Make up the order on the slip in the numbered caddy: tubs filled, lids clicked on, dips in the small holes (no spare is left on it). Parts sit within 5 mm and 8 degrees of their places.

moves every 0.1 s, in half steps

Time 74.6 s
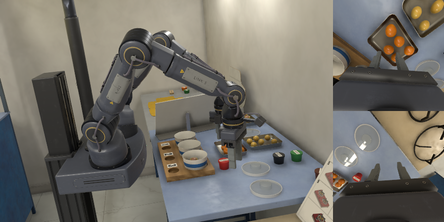C517 R543623488500600500450501413049e476522484 L548641583500600500576500435041e492530598

hold
L500522500501500498500
L502546501503498500500
L502556501
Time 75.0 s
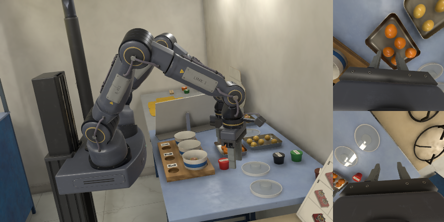C517 R543623488500600500450501413049e476522484 L549647583500600501577501436041e493532597

L500546503
L499528502
hold
hold
L497498500498500499488
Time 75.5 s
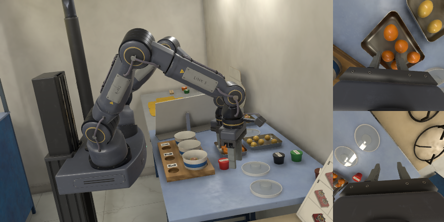C517 R543623488500600500450501413049e476522484 L549652583500600501577501436041e496536596

hold
hold
hold
hold
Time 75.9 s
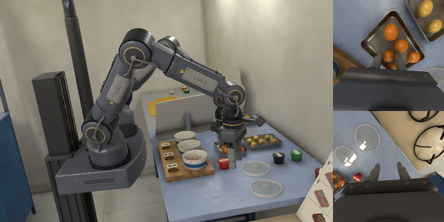C517 R543623488500600500450501413049e476522484 L549652583500600500577500436035e496536596

hold
hold
hold
hold
L499466504
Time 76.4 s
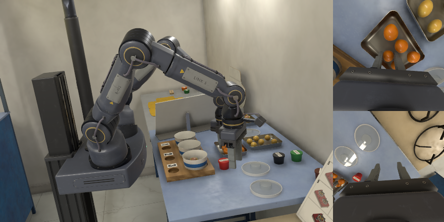C517 R543623488500600500450501413049e476522484 L549652583500600500577500436031e496536596

L495432504
L471412499500504500500
L439422496500508500500
L413442492500512500500
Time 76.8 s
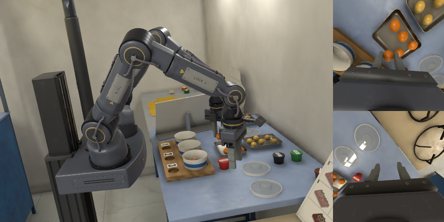C517 R543623488500600500450501413049e476522484 L541636582501600500574500433031e487525598

L395466489500514500500
L389484487500516503500
L391488488500516503500
L407490490500514500500
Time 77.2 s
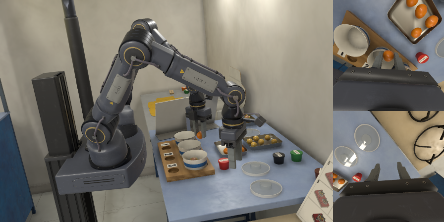C517 R543623488500600501450501413049e476522484 L520632580500600500567500426031e474515600

L427490492500510500500
L460494498
hold
hold
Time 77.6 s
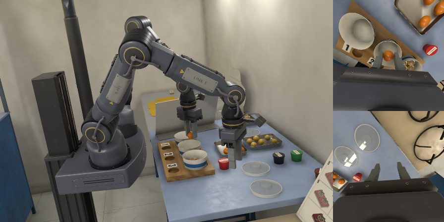C517 R543623488500600500450501413049e476522484 L513632579500600500564500424031e468512601

hold
L496522502
L498544503
L498558503
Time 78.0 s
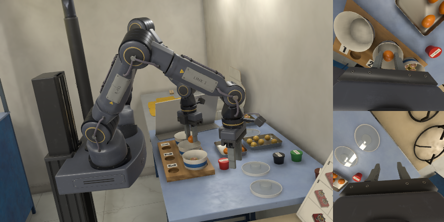C517 R543623488500600500450501413049e476522484 L513637579500600501564501424031e471514599

L499554502
L499546502
L499538502498500499500
L499532502
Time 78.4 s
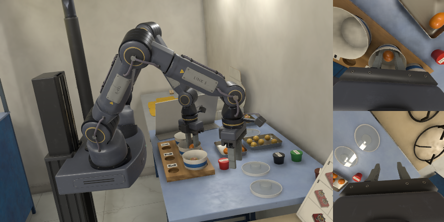C517 R543623488500600500450501413049e476522484 L513646579500600500564500424031e478519595

L496526502498500499507
L496516502
hold
hold
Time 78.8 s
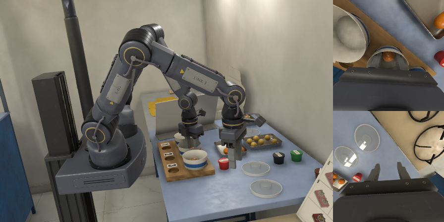C517 R543623488500600500450501413049e476522484 L512650579500600500564500424038e480521594

L499498502
hold
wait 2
L499470502
L500438503502500501500
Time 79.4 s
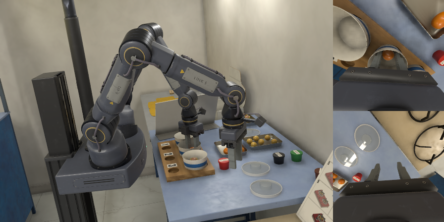C517 R543623488500600500450501413049e476522484 L513646579500600500564500424038e479520595

L502414504
L510408503500500500503
L543440506500496500500
L575480509500492500500
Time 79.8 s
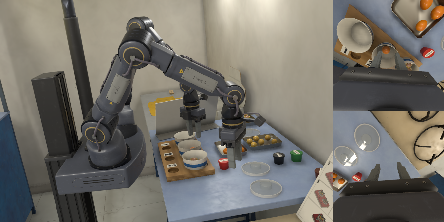C517 R542623488501600500450501413049e476522484 L518632580500600500566500425038e471513601

L597510513502490501500
L600520512500490500500
L598524511500488500500
L598524511498488499500
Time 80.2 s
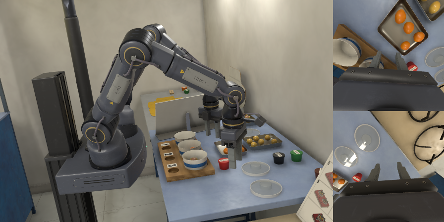C517 R543623488500600500450501413049e476522484 L539636582499600501571501430041e483522599

L600522512500490497500
L593522510500490497500
L577518509500492500500
L557514506500494500500
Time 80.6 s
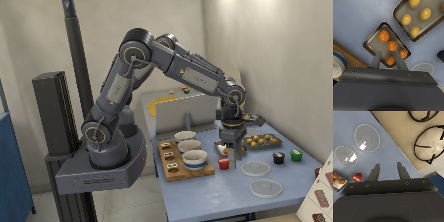C517 R543623488500600500450501413049e476522484 L557640584499600500576501435041e495533598

L531506505
L508500503500498497500
hold
hold
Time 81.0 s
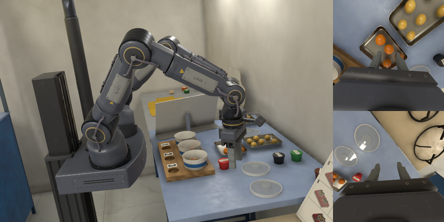C517 R542623488500600500450501413049e476522484 L559641584500600500576500435041e497536598

L499522502
L502546501
L499558502
L500546500
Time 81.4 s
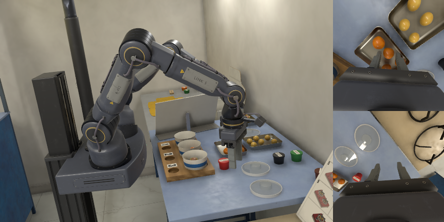C517 R543623488500600500450501413049e476522484 L559649584500600501576501435041e500540597

L497528500
hold
hold
L499498502498498499488
hold
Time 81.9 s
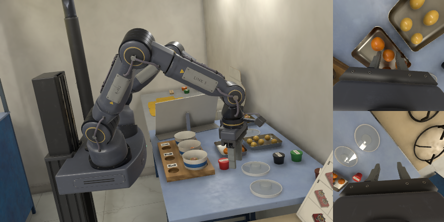C517 R543623488500600500450501413049e476522484 L559652584500600500577500436041e501542597

L499498502500500500500
hold
hold
hold
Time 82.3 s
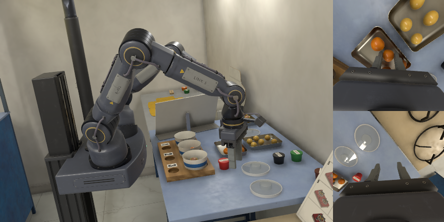C517 R543623488500600500450501413049e476522484 L560652584500600500577500436031e501542597

hold
hold
L490464503498496499500
L476430503498492499500
L448416500500480500500
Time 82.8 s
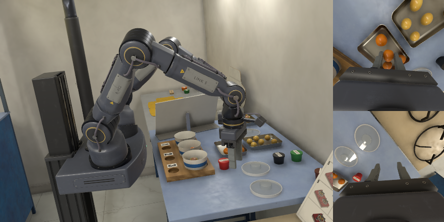C517 R543623488500600500450501413049e476522484 L557643584501600499579499439030e497537598

L419430496502470501500
L402450496500462500500
L395468496500460500500
L394482498499458502500
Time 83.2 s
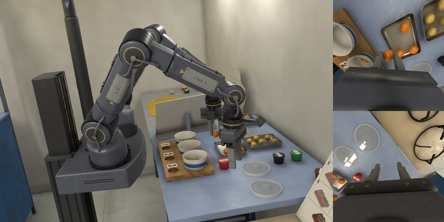C517 R542623488500600500450501413049e476522484 L537634583501600500592499462030e483522596

L397486496499458502500
L395490496500458500500
L397490496502460501500
L409492496502464501500
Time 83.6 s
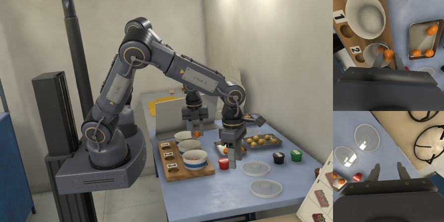C517 R543623488500600500450501413049e476522484 L516632582500600500600500490030e469514594

L425494498500472500500
L458496500500484500500
L483498500
hold
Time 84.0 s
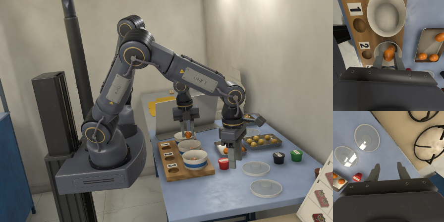C517 R543623488500600500450501413049e476522484 L509632581501600500600499501030e462511593

hold
L499508484499498502500
L499516467499494502500
L500522456499490502500
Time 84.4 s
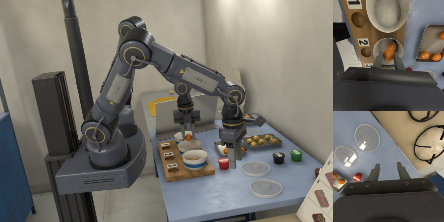C517 R543623488500600500450501413049e476522484 L509634577500600500600500503030e463513590

L500524458500490500500
L498536472500492500500
L498548486
L500548497498498499500
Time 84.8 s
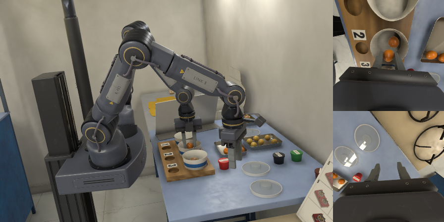C517 R543623488500600500450501413049e476522484 L510642571499600500600501508030e467517583

L499542502
L498536503
L498530503500500500507
L497518500
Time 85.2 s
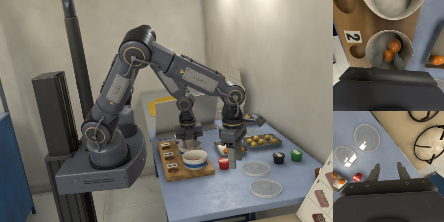C517 R543623488500600500450501413049e476522484 L509649571499600500600501508030e472522581

hold
hold
hold
hold
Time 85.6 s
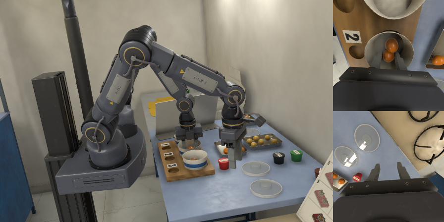C517 R543623488500600500450501413049e476522484 L509650571500600500600500508037e473522580

hold
L499466502
L500432503
L506408502500504497500
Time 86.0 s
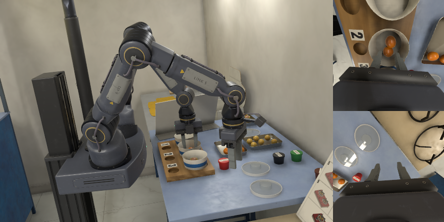C517 R543623488500600500450501413049e476522484 L510641571500600500600500508037e468519582

L518410503501510498504
L542446503500520500500
L565486505500532500500
L576516507500538500500
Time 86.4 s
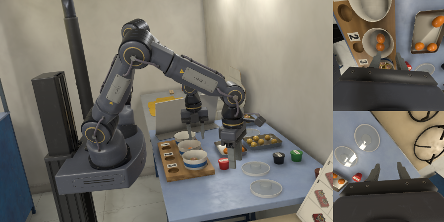C517 R543623488500600500450501413049e476522484 L520632572500600500600500491041e467515587

L580522505500540500500
L577522506500540500500
L577520506500540500500
L578520504498540499500
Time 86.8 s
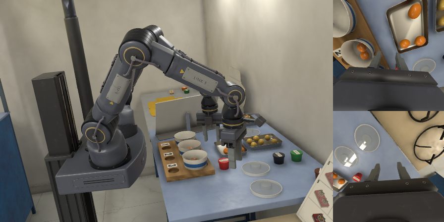C517 R543623488501600500450501413049e476522484 L534636573500600500595500467041e480523589

L578520504498538499500
L570518506500534500500
L555516505501530498500
L530508502500518497500
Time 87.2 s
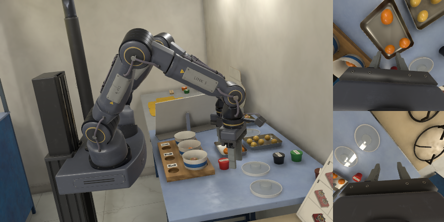C517 R543623488500600500450501413049e476522484 L549641573500600500582500443041e490532591

L510502503
hold
hold
L500522500
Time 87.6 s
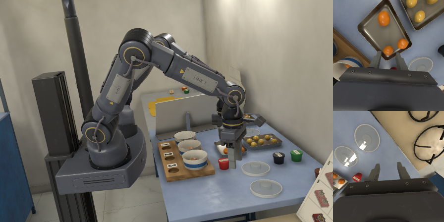C517 R543623488500600500450501413049e476522484 L550641573500600500582500443041e491532591

L500546500
L497556500
L497546500500500500500
L496528502
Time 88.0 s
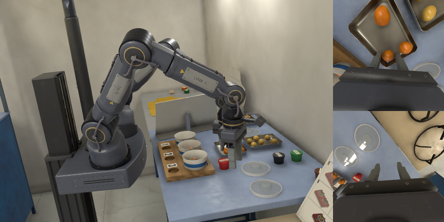C517 R543623488500600500450501413049e476522484 L550651573500600500582500443041e495538590

hold
hold
L499498502500500500488
hold
hold
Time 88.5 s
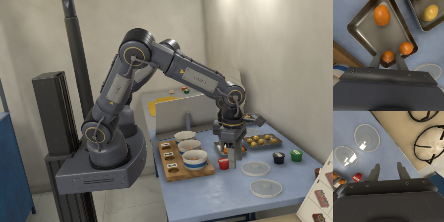C517 R543623488500600500450501413049e476522484 L550652573500600500582500443041e496539589

hold
hold
hold
hold
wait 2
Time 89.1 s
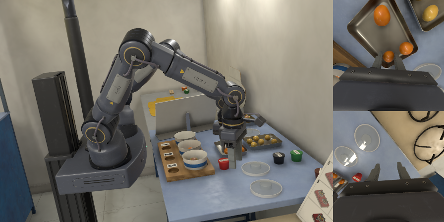C517 R543623488500600500450501413049e476522484 L550652573500600500582500443031e496539589

hold
hold
L498500503
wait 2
L493468503500504500500
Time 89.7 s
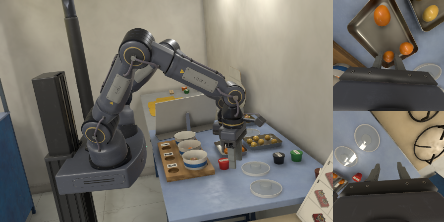C517 R543623488500600500450501413049e476522484 L550652573500600500582500443031e496539590

L487438505500512500500
L478430504500524500500
L466446503500534500500
L462462502500538500500
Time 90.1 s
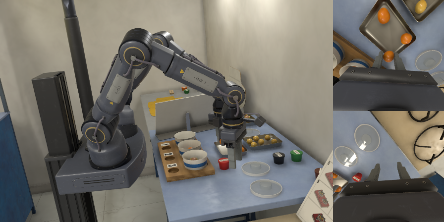C517 R543623488500600500450501413049e476522484 L545640574500600500570500429031e490530593

L460472504500538500500
L460478504500540500500
L460482504500540500500
L460484501500540500500
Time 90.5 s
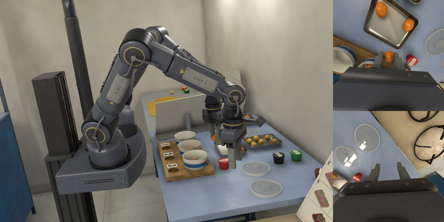C517 R543623488500600500450501413049e476522484 L537636574500600500548500412031e485524597

L462488502499540502500
L460488504499540502500
L460490504500538500500
L459492503500540500500
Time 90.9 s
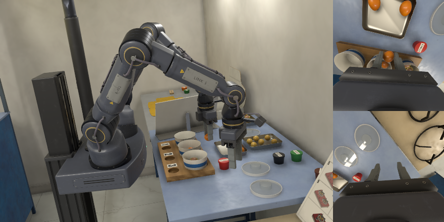C517 R543623488500600500450501413049e476522484 L530633574500600500521500402031e482520602

L460494504502540501500
L460494504502538501500
L462494502500538500500
L460494504500540500500
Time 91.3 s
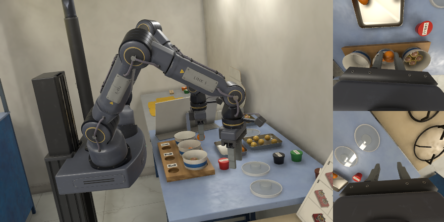C517 R543623488500600500450501413049e476522484 L522632574500600500494500400031e478517605

L460494504500540500500
L460494504500538500500
L464494502500536500500
L476496503500524500500
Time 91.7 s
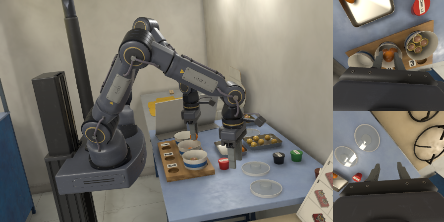C517 R543623488500600500450501413049e476522484 L515632575500600500468500405031e476514608

L489498502
hold
hold
L479508505499490502500
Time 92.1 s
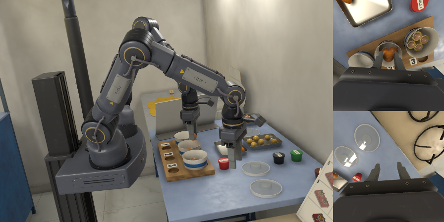C517 R543623488500600500450501413049e476522484 L514632575500600500466500406031e475514609

L461516509497482500500
L452520512498478499500
L455522512500480500500
L466534510500486500500
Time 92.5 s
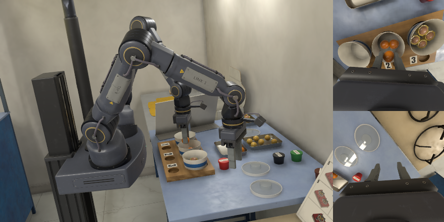C517 R542623488500600500450501413049e476522484 L505636577500600500480500402031e473513607

L478548506500490500500
L489552505
L496546502
L499538502
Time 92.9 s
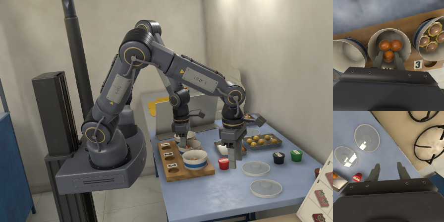C517 R543623488500600500450501413049e476522484 L504646577500600500483500401031e478517602

L499532502500500500506
L499518502
hold
hold
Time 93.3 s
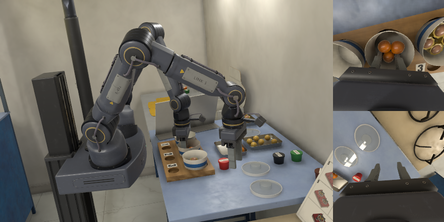C517 R543623488500600500450501413049e476522484 L504650577500600500483500401036e480520599

hold
hold
L500464503501502498497
L509428504
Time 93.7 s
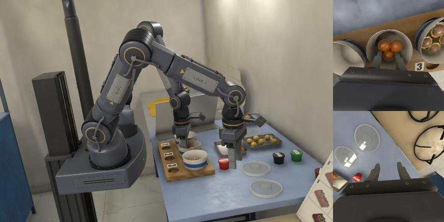C517 R543623488500600501450501413049e476522484 L504646577500600500483500402037e479518600

L537414510500498497500
L569428517500496500500
L594458523500494500500
L609482526500492500500
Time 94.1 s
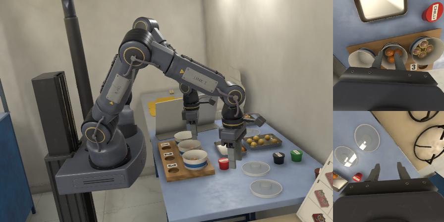C517 R543623488500600500450501413049e476522484 L516634580501600500485500401033e476514609

L613502527500492500500
L611512528500492500500
L613516527500492500500
L612516526500492500500
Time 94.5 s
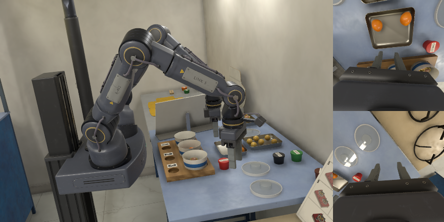C517 R543623488500600500450501413049e476522484 L543636586499600500491500400033e488523611

L610516525500492497500
L612516526500492497500
L612516526501492498500
L607516525500492500500
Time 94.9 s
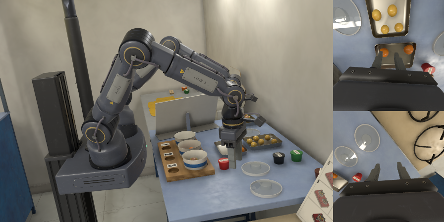C517 R543623488501600500450501413049e476522484 L566639591499600501497501400033e500537611

L594514523
L570510518500496497500
L539502511
L512498504
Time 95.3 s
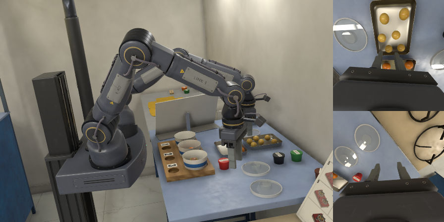C517 R543623488500600500450501413049e476522484 L578641594500600500500500400033e508550610

hold
hold
L500522500
L502546501500498500500
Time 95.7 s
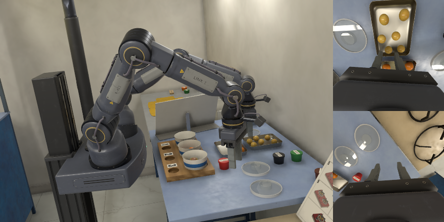C517 R542623488500600500450501413049e476522484 L578644594500600500500500400033e508551610

L500556500
L497546500
L497528500
hold
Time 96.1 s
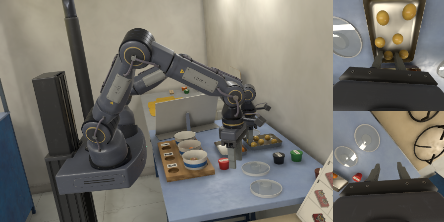C517 R543623488500600500450501413049e476522484 L578652594500600500500500400033e510557610

L499500502
L499498502498500499490
hold
L497498500
hold
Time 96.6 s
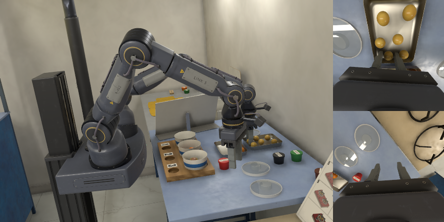C517 R543623488500600500450501413049e476522484 L579652594500600500500500400030e511557610

hold
hold
hold
hold
L490464503
